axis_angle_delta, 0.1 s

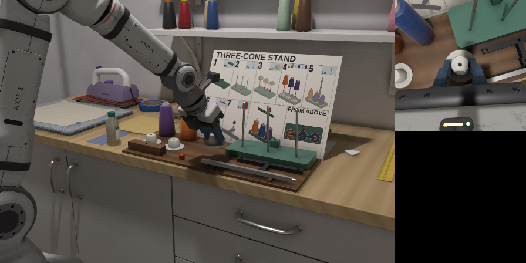R 544 -297 78, 50 -28 -82, -49 -87 0, 34. Camera -449 -511 421, 92 24 -31, 25 -97 -1

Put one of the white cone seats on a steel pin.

position: -0.7 -3.6 3.8; rotation: -0.02 0.00 -1.00 1.6; gripper: 0.0
